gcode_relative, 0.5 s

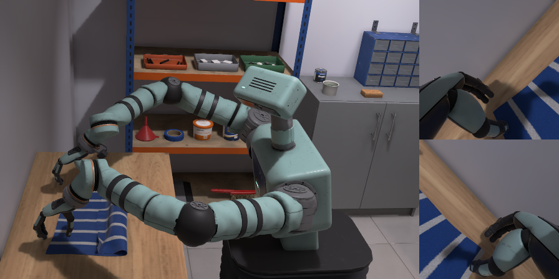R 675 -71 45, 0 0 -100, 100 1 0, 43, tips 12 12 105, 18 67 105, 4 67 105. L 680 179 46, 0 0 -100, -100 -1 0, 43, tips 13 -12 104, 18 -67 105, 3 -67 105. Base. Camera 490 1237 850, -15 -88 -45, -99 12 8

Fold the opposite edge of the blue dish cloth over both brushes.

T1 G91 G1 X2.4 Y0.4 Z-2.1 A-0.1 B-1.1 C0.0 S43.6
T2 G91 G1 X1.9 Y-0.1 Z-2.3 A0.1 B-0.9 C0.0 S42.7
